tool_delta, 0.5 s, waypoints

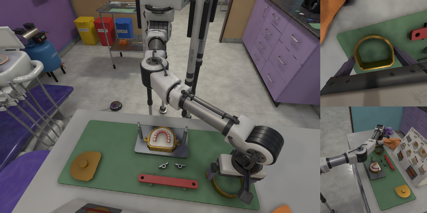R 216 531 167, 0 100 1, -99 0 12, 110. Base. Camera 565, -1 74 67, 100 1 0

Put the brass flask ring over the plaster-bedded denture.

R499502488500500511484 B500500500
